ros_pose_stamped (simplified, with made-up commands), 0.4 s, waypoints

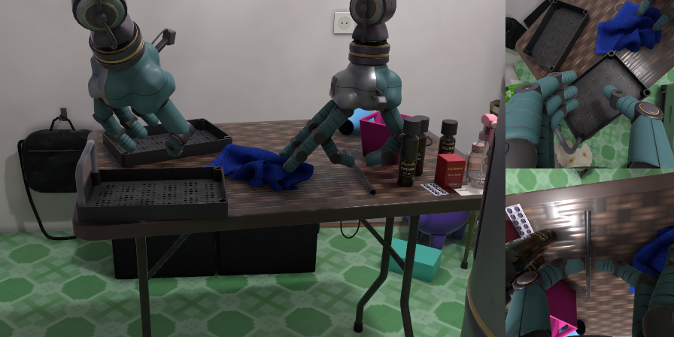R 597 -449 28, 0 0 -100, 70 71 0, 23, tips 0 -27 208, 37 164 207, 0 24 211, -37 164 207. L 845 -68 133, 27 -51 -82, -96 -16 -22, 58, tips 0 45 232, 37 -41 235, 0 -41 235, -37 -41 235. Camera -8 657 511, 59 -71 -37, -77 -64 1
right_pose: {position: {x: 0.5974, y: -0.4486, z: 0.0281}, orientation: {x: -0.381, y: -0.925, z: 0.001, w: 0.000}}
right_gripper: {position: 0.0235}
right_thumb: {thumb_x: 0.0000, thumb_y: -0.0273, thumb_z: 0.2080}
right_index: {index_x: 0.0368, index_y: 0.1641, index_z: 0.2066}
right_middle: {middle_x: 0.0000, middle_y: 0.0245, middle_z: 0.2108}
right_ring: {ring_x: -0.0368, ring_y: 0.1639, ring_z: 0.2070}
left_pose: {position: {x: 0.8446, y: -0.0684, z: 0.1334}, orientation: {x: 0.706, y: -0.641, z: 0.284, w: 0.101}}
left_gripper: {position: 0.0575}
left_thumb: {thumb_x: 0.0000, thumb_y: 0.0447, thumb_z: 0.2318}
left_index: {index_x: 0.0368, index_y: -0.0412, index_z: 0.2345}
left_middle: {middle_x: 0.0000, middle_y: -0.0412, middle_z: 0.2345}
left_ring: {ring_x: -0.0368, ring_y: -0.0412, ring_z: 0.2345}

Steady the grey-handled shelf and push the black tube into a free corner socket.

right_pose: {position: {x: 0.5973, y: -0.4487, z: 0.0084}, orientation: {x: -0.381, y: -0.925, z: 0.001, w: -0.004}}
right_thumb: {thumb_x: 0.0000, thumb_y: -0.0272, thumb_z: 0.2081}
right_index: {index_x: 0.0369, index_y: 0.1646, index_z: 0.2060}
right_middle: {middle_x: 0.0000, middle_y: 0.0248, middle_z: 0.2110}
right_ring: {ring_x: -0.0369, ring_y: 0.1645, ring_z: 0.2066}
left_pose: {position: {x: 0.8447, y: -0.0682, z: 0.1333}, orientation: {x: 0.706, y: -0.641, z: 0.284, w: 0.101}}
left_gripper: {position: 0.0572}
left_thumb: {thumb_x: 0.0000, thumb_y: 0.0435, thumb_z: 0.2319}
left_index: {index_x: 0.0369, index_y: -0.0412, index_z: 0.2338}
left_middle: {middle_x: 0.0000, middle_y: -0.0412, middle_z: 0.2338}
left_ring: {ring_x: -0.0369, ring_y: -0.0412, ring_z: 0.2338}
